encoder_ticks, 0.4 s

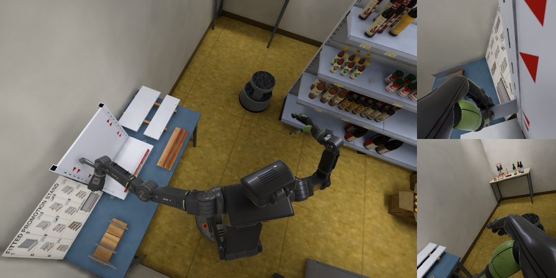R joints 10 53 42 130 85 -83 68, 390 -319 491, 36 79 -50, 92 -38 7, 96, tips 15 -12 123, 21 106 124, 4 106 125, -13 107 122, -28 104 102. L joints 40 62 -2 30 3 -87 115, 264 842 191, 11 30 -95, 92 -39 -1, 0, tips 14 -41 124, 24 -51 125, 6 -54 125, -10 -43 56, -22 -41 51. Torso joints 447. Base. Camera -26 292 1394, 38 -13 -91, -15 -99 8
2161,2654,2524,3523,3019,1107,2820,96,15,-12,123,21,106,124,4,106,125,-13,107,122,-28,104,102,2503,2755,2025,2391,2083,1059,3362,0,14,-41,124,24,-51,125,6,-54,125,-10,-43,56,-22,-41,51,447,0,0,2048

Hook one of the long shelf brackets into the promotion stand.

2161,2654,2525,3523,3020,1106,2819,96,15,-12,123,21,106,124,4,106,125,-13,107,122,-28,104,102,2450,2761,2049,2441,2104,1034,3370,0,18,-61,116,21,-41,121,5,-46,120,-10,-43,55,-21,-41,51,447,0,0,2048
